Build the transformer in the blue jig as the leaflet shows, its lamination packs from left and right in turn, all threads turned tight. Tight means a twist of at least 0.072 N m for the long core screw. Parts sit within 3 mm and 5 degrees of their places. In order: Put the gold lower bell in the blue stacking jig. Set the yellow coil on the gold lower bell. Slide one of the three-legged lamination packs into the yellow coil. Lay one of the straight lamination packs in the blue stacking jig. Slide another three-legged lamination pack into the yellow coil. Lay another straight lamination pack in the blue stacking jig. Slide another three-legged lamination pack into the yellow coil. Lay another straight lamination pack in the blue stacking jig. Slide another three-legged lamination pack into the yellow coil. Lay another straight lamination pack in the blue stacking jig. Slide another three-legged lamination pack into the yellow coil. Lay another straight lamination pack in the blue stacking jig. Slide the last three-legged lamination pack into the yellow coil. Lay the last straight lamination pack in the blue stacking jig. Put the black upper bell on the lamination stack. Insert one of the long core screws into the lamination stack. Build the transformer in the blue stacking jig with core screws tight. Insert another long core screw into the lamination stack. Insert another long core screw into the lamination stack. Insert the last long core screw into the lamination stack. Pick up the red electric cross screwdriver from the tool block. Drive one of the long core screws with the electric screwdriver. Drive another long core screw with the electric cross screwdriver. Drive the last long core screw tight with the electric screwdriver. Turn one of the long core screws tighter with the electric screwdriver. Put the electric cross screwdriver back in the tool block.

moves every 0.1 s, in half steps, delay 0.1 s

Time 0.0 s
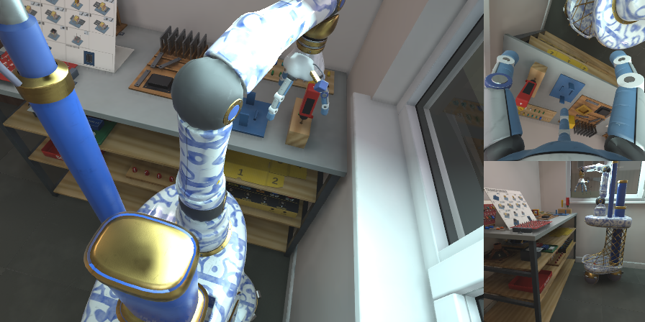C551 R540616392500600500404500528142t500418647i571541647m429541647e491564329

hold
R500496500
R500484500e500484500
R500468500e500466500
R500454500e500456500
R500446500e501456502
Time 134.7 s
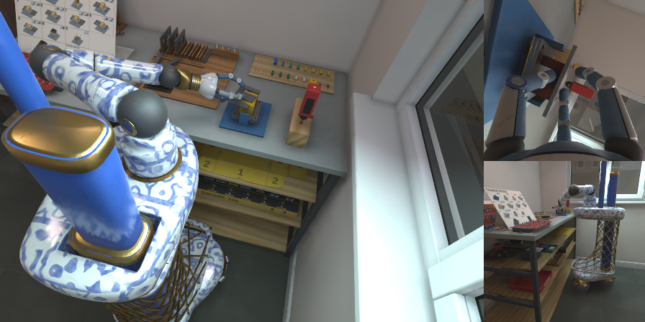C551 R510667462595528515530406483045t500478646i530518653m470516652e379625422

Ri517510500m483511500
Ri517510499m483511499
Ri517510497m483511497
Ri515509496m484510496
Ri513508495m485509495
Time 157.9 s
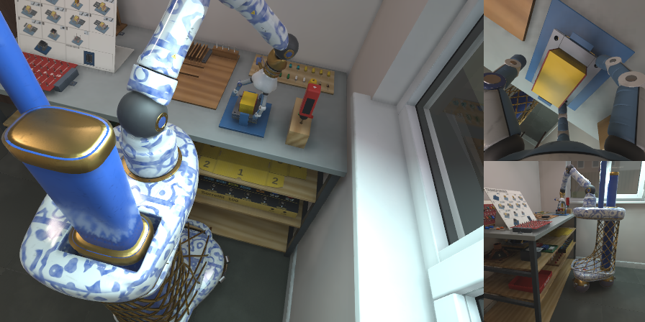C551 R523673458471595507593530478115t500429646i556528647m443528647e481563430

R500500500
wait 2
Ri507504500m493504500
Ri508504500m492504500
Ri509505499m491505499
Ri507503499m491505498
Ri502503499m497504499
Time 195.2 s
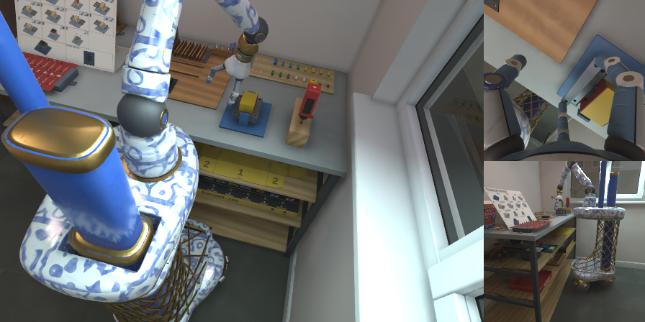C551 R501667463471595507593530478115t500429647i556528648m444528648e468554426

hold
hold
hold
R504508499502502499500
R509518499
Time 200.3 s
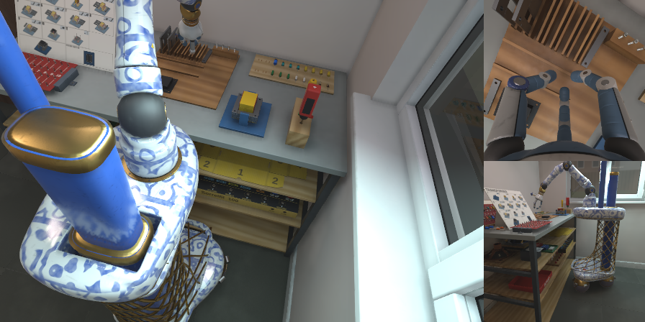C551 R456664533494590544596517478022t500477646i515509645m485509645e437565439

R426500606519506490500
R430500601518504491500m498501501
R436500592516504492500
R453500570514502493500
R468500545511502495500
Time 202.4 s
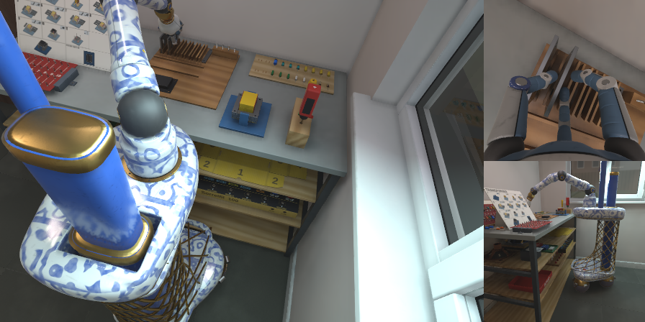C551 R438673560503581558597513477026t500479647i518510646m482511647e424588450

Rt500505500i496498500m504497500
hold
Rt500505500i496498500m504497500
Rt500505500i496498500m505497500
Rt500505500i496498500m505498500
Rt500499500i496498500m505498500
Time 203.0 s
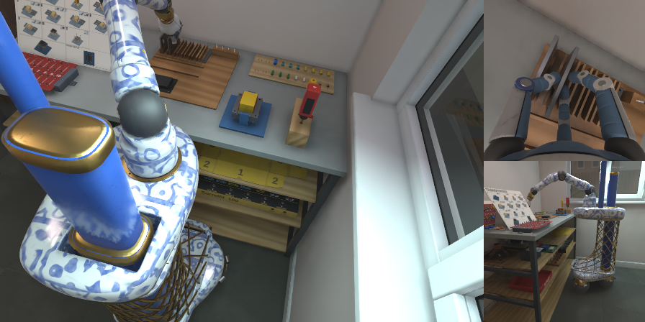C551 R438673560503581558597513477014t500486647i513508647m487507647e424588450

Ri496498500m505497499
Rt500499499i496497500m505496499
Ri496497500m505496500
Rt500501500i496497500m504497500
Ri495497500m504497500
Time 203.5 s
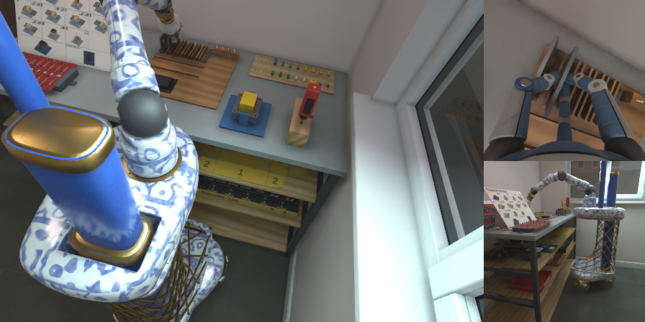C551 R438673560503581558597513477006t500484647i508504647m493505647e424588450

Rt500510495i488493492m512492491
Rt500520489i477487481m523486480
Rt500527483i470484471m531482470
Rt500525484i471484473m529483472
Rt500525485m529483473
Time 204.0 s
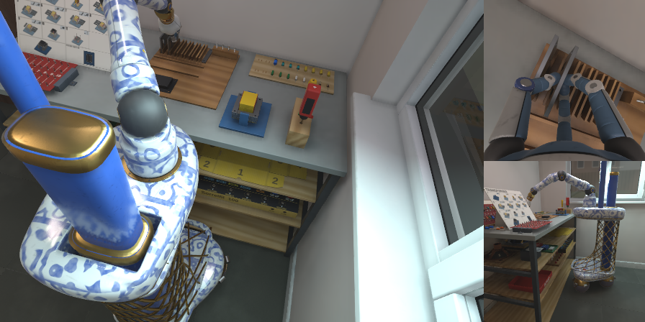C551 R438673560504581558597512477001t500485646i505502646m495503646e424588450

hold
hold
R500498500500500500500
R500496500
R498482501
R498464501
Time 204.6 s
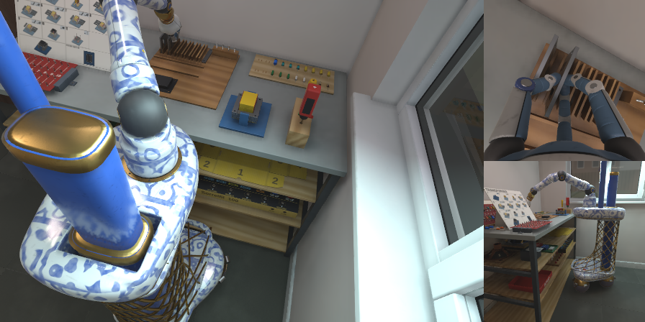C551 R438672560504581558597512477001t500486646i505503646m495503646e424588450

R499436498
R501414497
R504406492501500497500
R513414484498502494500
R526436464496502486500
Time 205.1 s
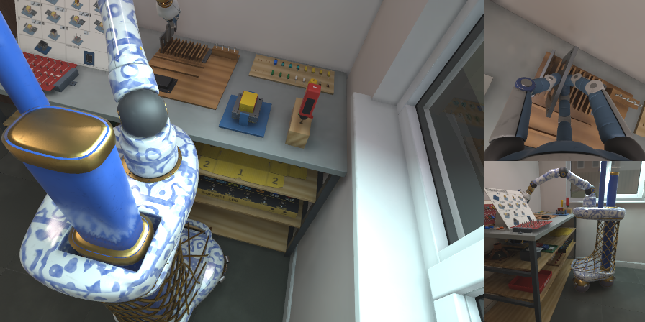C551 R439653559506581558597510476001t500486646i505503646m495503646e423579445

R541464442491504479500
R553484424488506472500
R562494416487506466500
R566500408486506464500
R566502408486506464500
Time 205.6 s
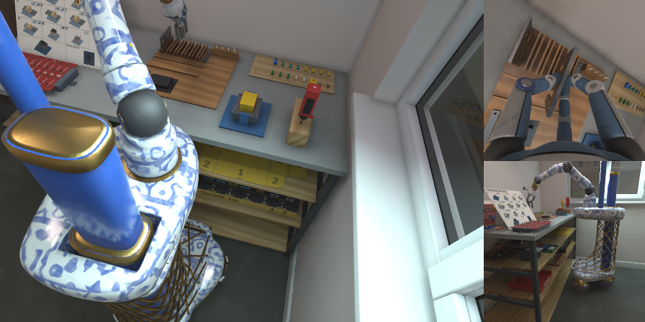C551 R453648539528582550595484473001t500486646i505503646m495503646e414570434

R566504408486508464500
R567506410486508464500
R566510408486508464500e441520469
R568510407486506464500e439530473
R566512408486506464500e441538476
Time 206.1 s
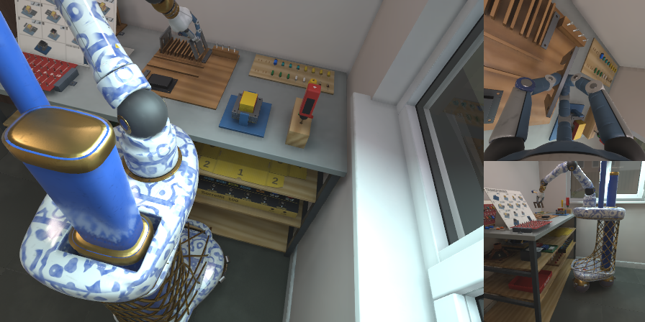C551 R471650515554575538584454472001t500486646i505503646m495503646e401572425

R567512410486508464500e445546481
R567514410485508462500e444554484
R566512408486508464500
R566512408486506464500
R568514407486506464500
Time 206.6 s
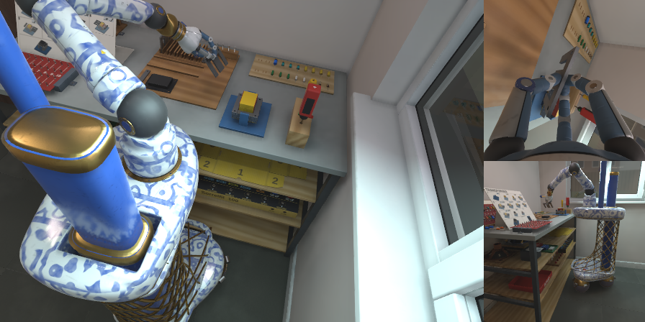C551 R488653492577559526564427475001t500486646i505503646m495503646e388584421

R567514410487506463500
R566514411487508463500
R564512412487508466500
R560512417486506468500
R548510435491504475500
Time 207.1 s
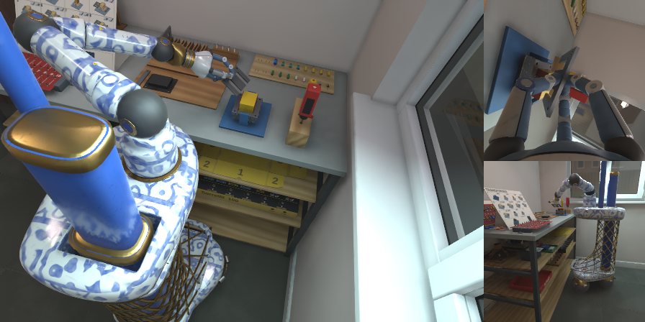C551 R505656469592535516538409482000t500486646i505503646m495503646e380608421

R533506456493504483500
R518502476496502491500
hold
R499500498499502498500
hold
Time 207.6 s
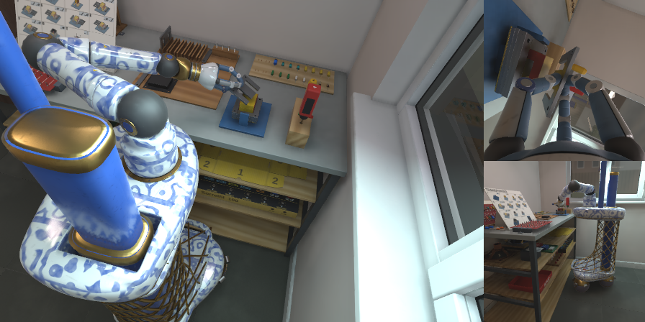C551 R510657463595528514530406484000t500486646i505503646m495503646e379617422

R500498500
hold
hold
R500514500
R500528500500498500500
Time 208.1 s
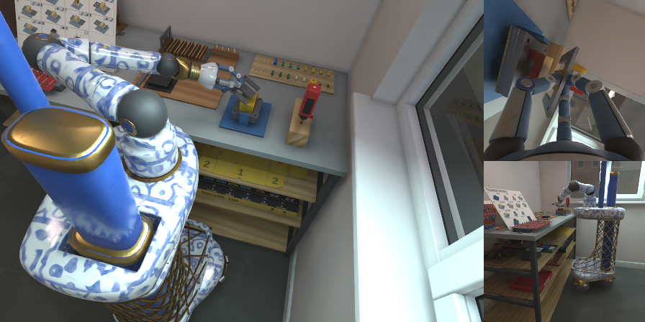C551 R510658463595528513530406484000t500486646i505503646m495503646e379618422

R501532502
R502532499
R502528499
R502526499501500502500t500525485
R502516499
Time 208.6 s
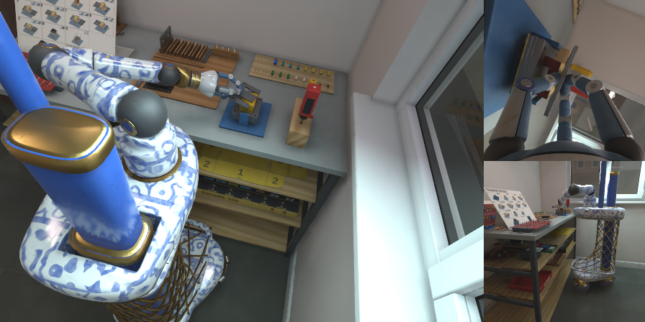C551 R510665463595527514529406484001t500486646i506503646m496504646e379624422

Rt500526484
hold
hold
Rt500491500i503503499m496500499
Rt500489499i506505500m492502500
Rt500491498i515511507m484507507
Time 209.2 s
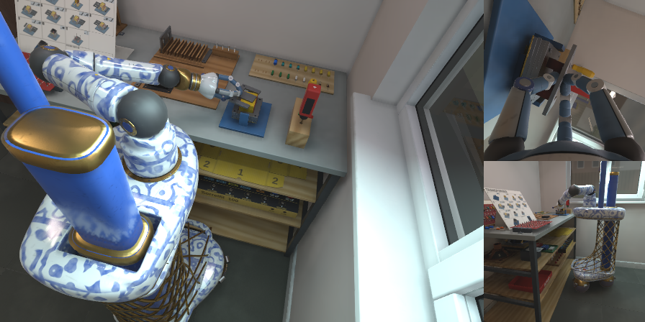C551 R510666463595528515530406484006t500482646i508502645m496504645e379625422

R500500500t500494499i515511506m483508506
Rt500501501i516510505m483509505
Rt500504502i517510504m483510504
Ri517510502m483510502
R500500500t500503500i517510501m483510501
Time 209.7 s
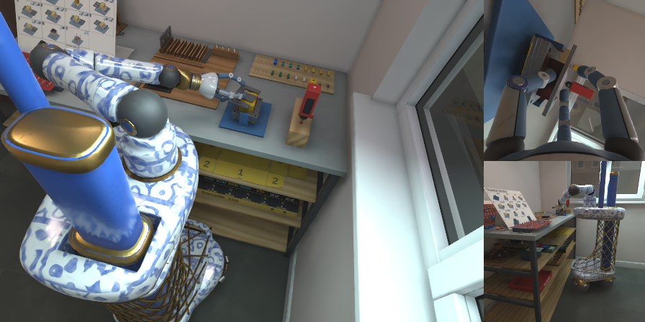C551 R510666463595528514530406484049t500478647i533520654m468518653e379624423

Ri518510500m483510500
Ri518510499m483510499
Ri516509497m483510497
Ri512507496m485509496
R498500501i511506496m486508496
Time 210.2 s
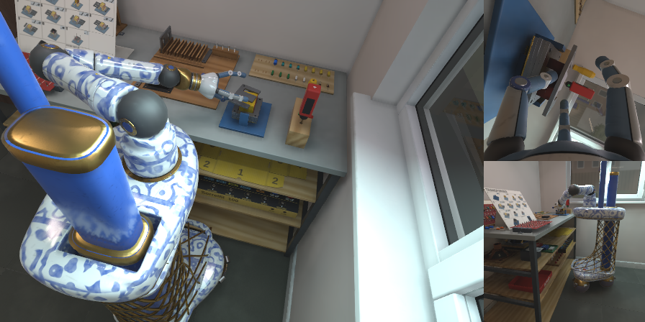C551 R510667463595528514530406484086t500479646i558534652m443533651e379624423

R484498508i512507495m487507495
R472498516
R474496515500502507500
R483494511501504516500i502501499
R492492506503508529500
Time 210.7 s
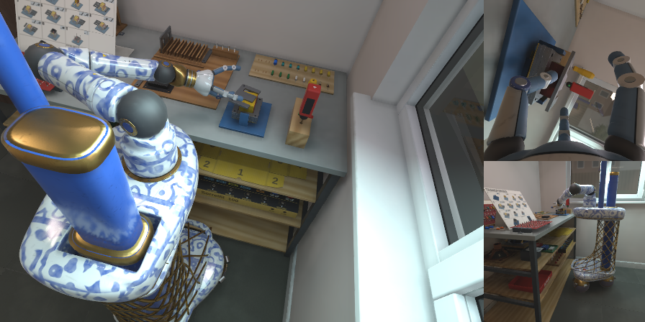C551 R505666465594531514533407484104t500479646i569540647m431540647e378623420

R498490504503512541500
R502488503503516551500
R502486503502516554500
R504486502503516555500
R506488501503516555500
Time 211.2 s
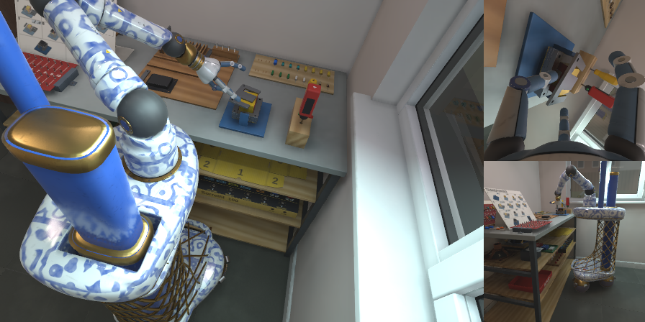C551 R504665466572569504568431474105t500479646i569540647m430540646e401576429

R507490500503516555500
R509492499503518555500
R511492498503518555500
R512492497504516557500
R512494497505514554500
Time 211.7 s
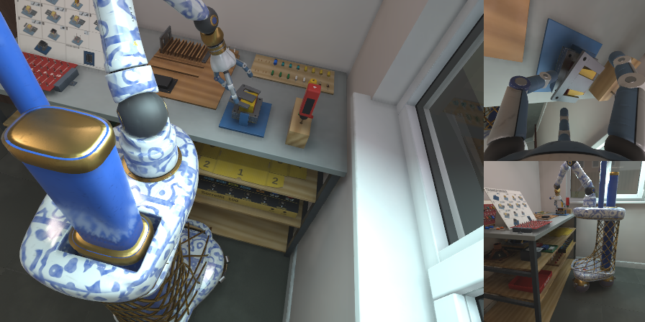C551 R505663465531595498587471461105t500479646i569540647m430540646e436554426

R511494498504514550500
R509496499502512539500
R506500498502508528500
R502502499501504516500
hold
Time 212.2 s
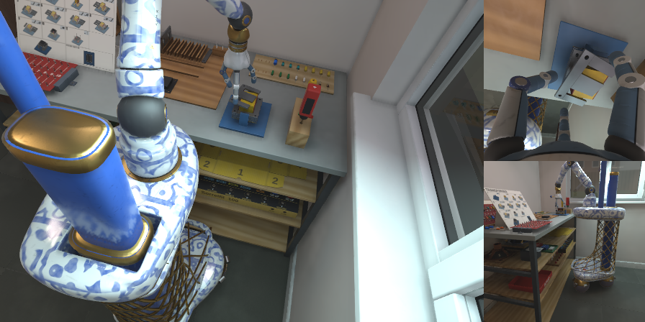C551 R506663465501600500588499453105t500479646i569540647m430540646e452552427

hold
hold
hold
R502510499500498500500
R505518497502496499500
R507520496502494499500
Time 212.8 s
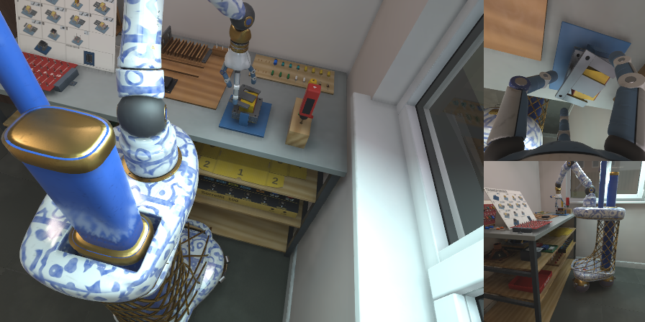C551 R506663465500600500588500453105t500479646i569540647m430540646e453553427

R507516496
R503510498
hold
hold
hold
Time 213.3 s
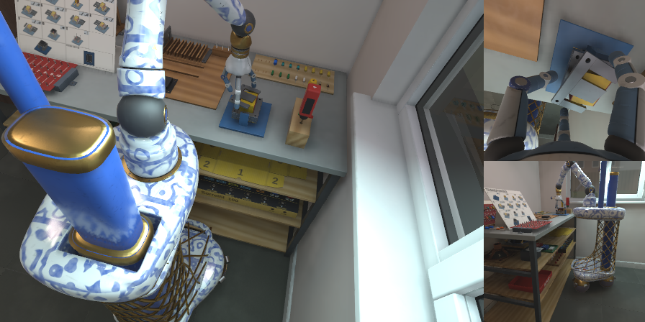C551 R507667464500600500590500455105t500479646i569540647m430540646e454554428

Rt500507500i495497500m506497501
Ri491494502m511494503
Ri490494502m511494502
Ri488493502m510495501
Ri483492503m512494502
Ri482493503m517493502
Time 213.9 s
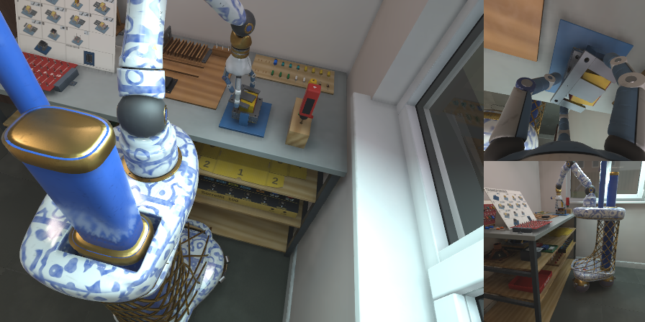C551 R507667464500600500589500455088t500486646i563534648m437534648e454554428

Ri484495503m519494503
hold
Ri485497502m519497502
Ri483497502m518498502
hold
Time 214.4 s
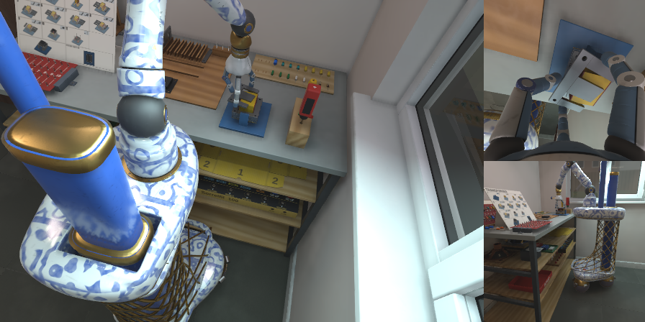C551 R507667464500600500589500455086t500486646i563532648m438531648e454554428

hold
R494490499500498500500
R487482499500496500500
R469482501500488500500
R452492500500480500500
R445498500499478498500
R451506501499480498500
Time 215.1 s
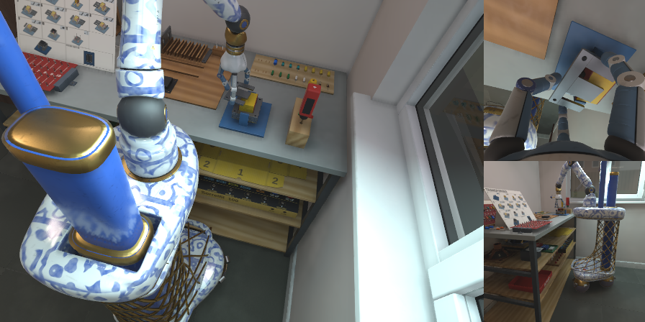C551 R500665464500600501594500465086t500486646i563532648m438531648e450550424

R468522502497488499500
R486536500498494501500
R496538501
R499530498
R501516497
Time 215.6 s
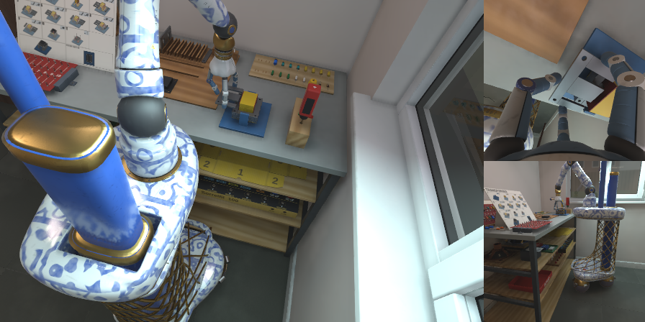C551 R494672465500600499596500472086t500486646i563531648m438531648e450553427

hold
R500498500
hold
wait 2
R503498498502500499500
R506500498504498499500
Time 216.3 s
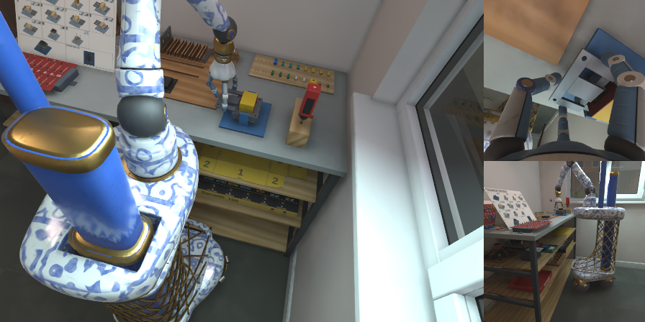C551 R494673465500600500596500472086t500486646i563531648m438531648e451553427

R511500498
R513498498
R517498496
R518498495
R515498497
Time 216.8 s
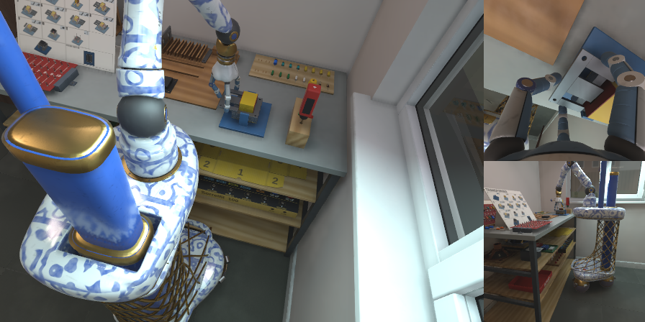C551 R497674464500600502596500473086t500486646i563531648m438531648e453553427

R509498499
R507498500
R511496498
R516496495499498498500
R521498491499494498500
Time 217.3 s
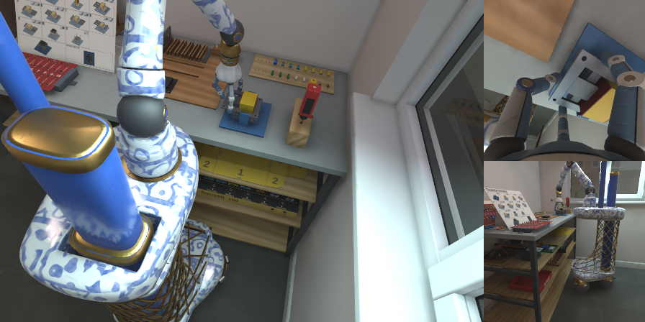C551 R500674463500600501596500473086t500486646i563531648m438531648e455553428

R522500490500494500500
R522498490500494500500
R513498494
hold
R500498500
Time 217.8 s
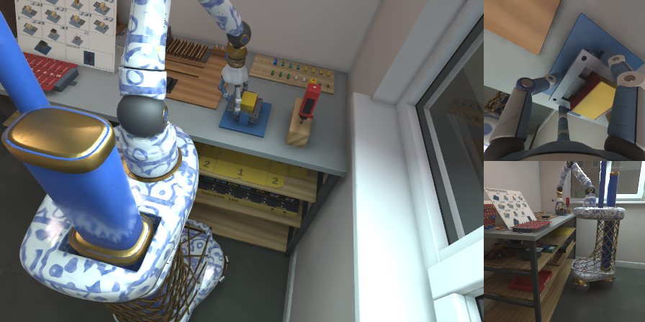C551 R505674461500600501597500477086t500486646i563531648m438531648e457554428

hold
Ri502501501m498501501
Ri500500502m500500502
Ri497498502m503498502
Ri498499502m502499502
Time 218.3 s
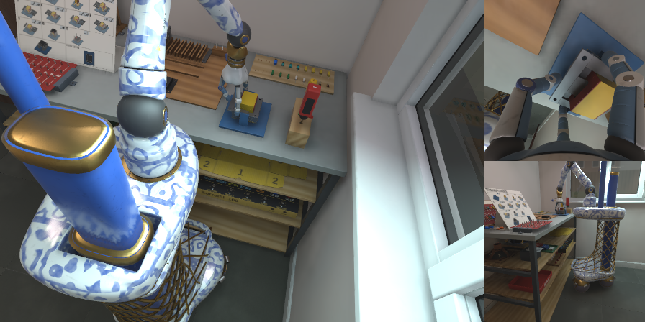C551 R505674461500600501597500477089t500486646i565532649m436532649e457554428

Ri500500501m500500501
Ri502502500m499502500
Ri506505498m495504499
R500502500i507505497m493505497
Ri504504498m495504498
Ri501503498m498503498
Ri499502499m500503499
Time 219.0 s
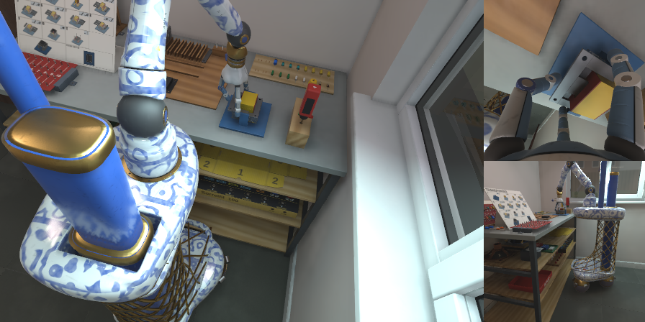C551 R505674461500600501597500477099t500486646i571537648m430537648e457554428

Ri499503499m500502499
Ri498504499
R500500500i498506499
R489500502i498506499
R477500505i499507500
R462502508i500504500
R468502507i501498501
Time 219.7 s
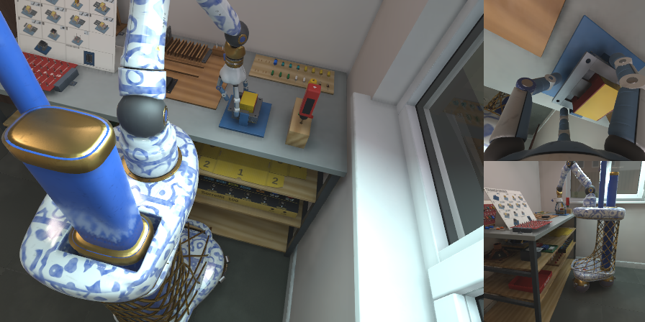C551 R502674462500600501597500477101t500486646i569545646m430539647e455553428

Ri501496501
Ri501496500m500501500
R500500500
R483502504i500499500
R464502507
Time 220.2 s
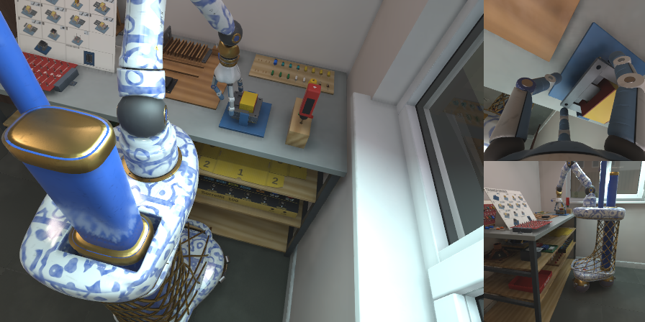C551 R498674463500600501597500477100t500486646i570540647m430540647e454553427

R465502509
hold
R496500501501498502500
R500500500
hold
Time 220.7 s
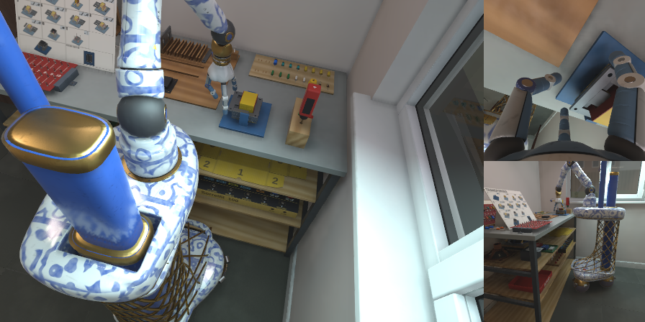C551 R493675464500600501598500478100t500486646i570540647m430540647e451552427

hold
hold
Ri498499499m502499499
Ri491495502m509495502
Ri491494502m510494502
Ri490494502m511494502
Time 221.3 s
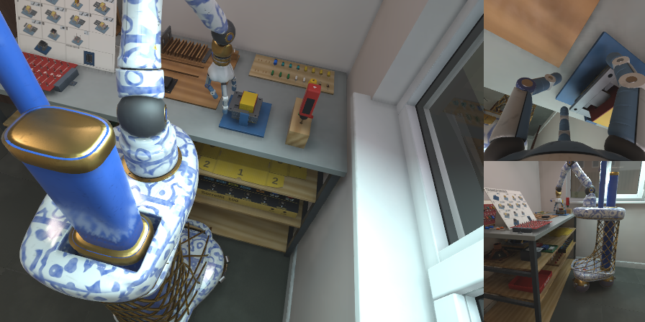C551 R493675464500600502598501478090t500486646i563536648m437536648e452552427

Ri491495501m509495501
Ri492496500m508496500
Ri493496500m507496500
Ri494496499m506496499
Ri494497499m506497499
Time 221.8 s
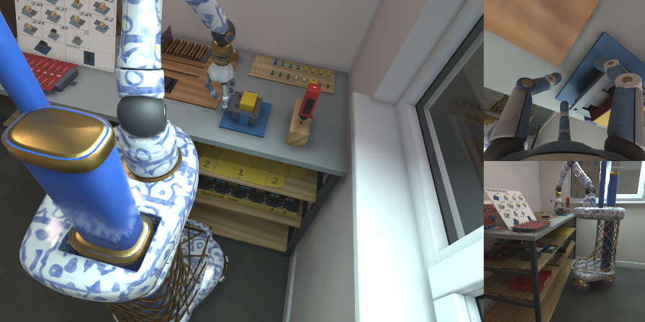C551 R493675464500600502598501478073t500486646i552530649m449530649e452552427

Ri495497498m505497498
Ri495497498m505497498
Rm503498499
R502500499
R509500496497500499500
R519498492
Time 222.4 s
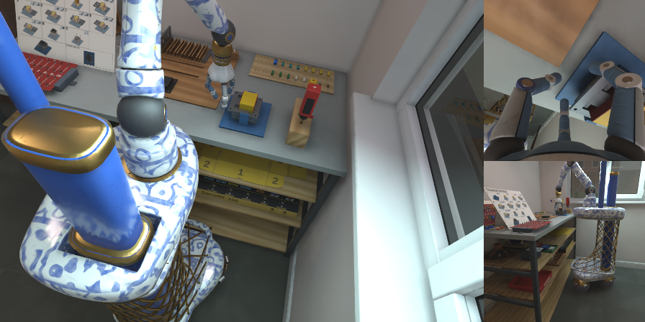C551 R494675464500600501598500478061t500486646i544525646m456525647e452553427

R526498492497502499500
R527500494
R523500495
R517500496i500501501
Ri500502501m500501500
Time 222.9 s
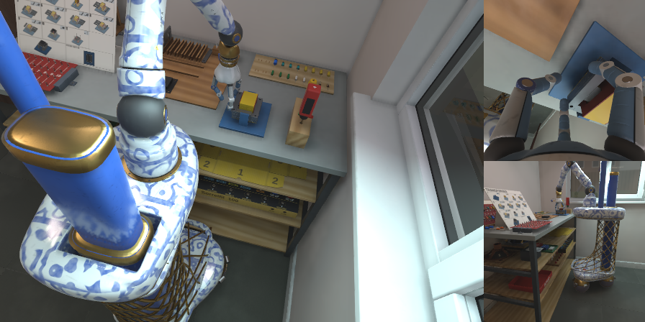C551 R499675462500600500597500477060t500486646i544525646m456525647e454553428

Ri499502501
Ri499503501
hold
R502496499t500502500i498499499m502498500
R498482501t500503500i493495499m507495500
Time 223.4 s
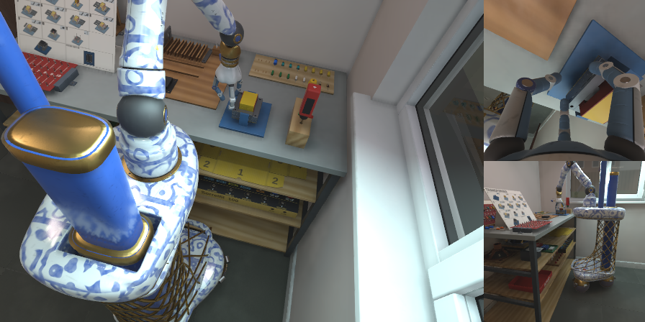C551 R500675462500600500597500477060t500487646i543526647m457525647e455553428

R493468504i491494499m510494500
R489466512500496500500i490493500m510494500
R489474527502488499500t500501500i490494500m511494500
R483488554504478499500i490494500m511494500
R475502579508470497500i489494500m511494500
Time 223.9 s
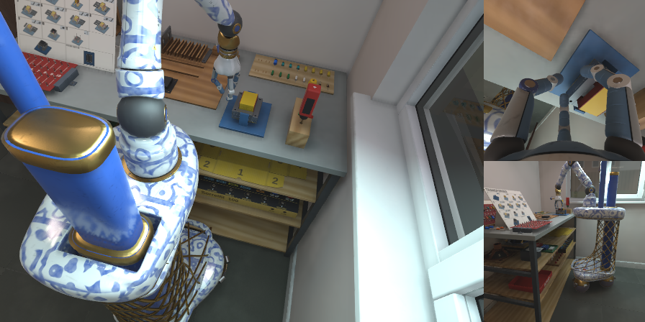C551 R497668468501600501599500486035t500489646i529517647m472516647e452552426

R468514600509462496500i489494500m511494500
R464516612509456496500i489494500m511494500
R462518624511452495500i489494500m511494500
R462518624513452494500i491495500
R461516622514452496500t500507497i492495495m508495495
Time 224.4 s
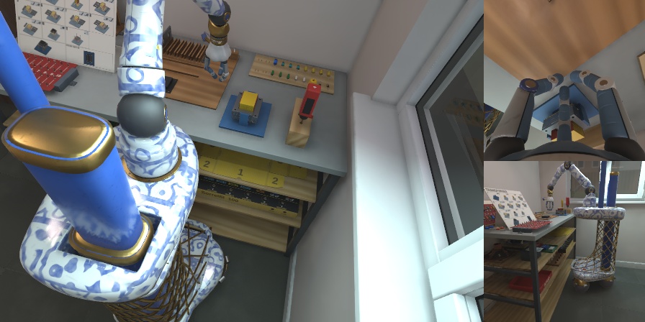C551 R488672498503600510597495524012t500490646i514508647m487508647e451561437

R462516624512452497500t500500501i498498499m502498499
R463516622512452497500t500501500i497498499m503498499
R463518622514452496500t500506496i490494495m510494495
R465516617514454496500t500498500i501501501m499501501
R469514602512460497500t500499500i501500500m499500500
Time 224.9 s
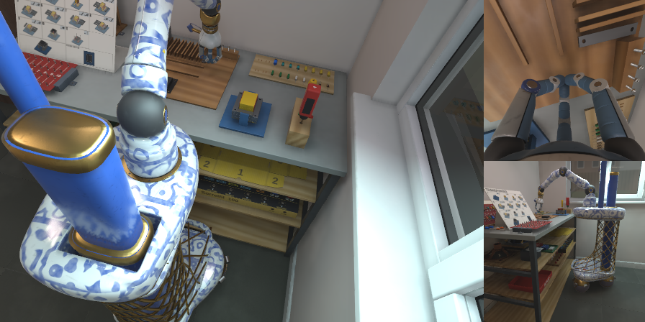C551 R478676529500598519578488561000t500493645i507504644m493504644e453578449

R477510578509468499500t500501500i500500501m499500500
R485506553506478498500t500503498i497498498m503498498
R493504529t500507496i491495495m509495495
R497502509504496499500t500508495i489494493m511494493
Rt500502499i498499499m502499499
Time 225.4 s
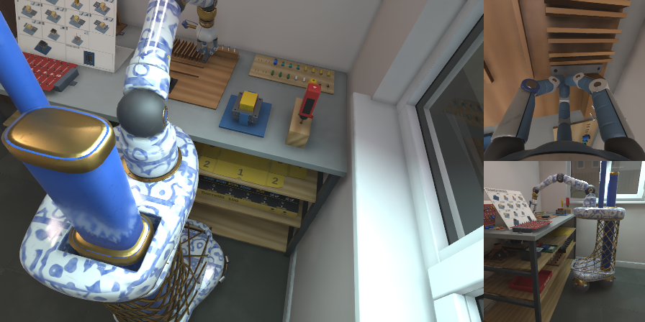C551 R475678542498597523567484573000t500494644i506504644m494504644e455588454

R502498499t500499501i501501501m499501501
hold
R498508497
R496516493t500502499i498498499m502498499
R496522493t500506497i493496496m507496496
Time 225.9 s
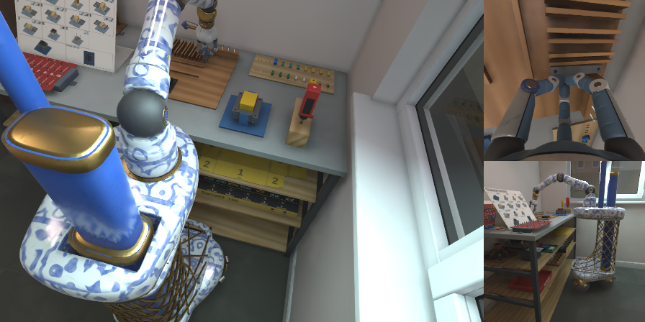C551 R474680541498597524567484573001t500492645i508505645m492505645e455587454

R498522497t500497501i501500502m498501502
R499518498i502501502m498501502
R500514500m498501502
R500508500
hold
